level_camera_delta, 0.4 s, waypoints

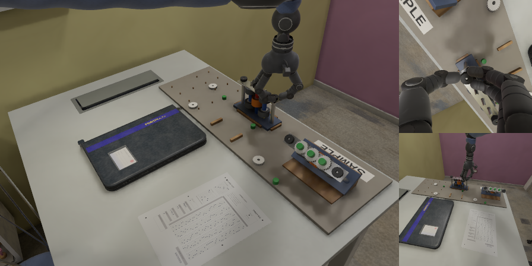R 213 578 831, -2 100 0, -100 -2 3, 15, tips 0 -21 158, 15 13 159, -15 21 161. Base. Camera 705, -4 65 76, 100 7 0

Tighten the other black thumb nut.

R500500503500500500526t500490501i500520501m500509499 B500500500
